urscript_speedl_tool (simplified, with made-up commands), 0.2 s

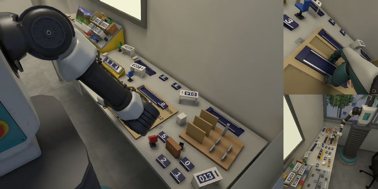R -63 728 711, 3 100 -4, 79 -1 61, 47, tips 14 16 124, 23 78 125, 6 78 125, -10 42 56, -22 42 51. Base. Camera 754, -1 68 74, 100 1 0

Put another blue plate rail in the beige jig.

speedl(in_tool([0.018, -0.006, -0.060, 0.00, 0.00, 0.00]), a=5)
rq_move(110)
set_thumb([-0.001, -0.026, 0.000])
set_index([0.000, 0.025, -0.001])
set_middle([0.000, 0.025, 0.000])
set_ring([0.000, 0.000, 0.000])
set_little([0.000, 0.000, 0.000])
set_base([0.000, 0.000, 0.00])
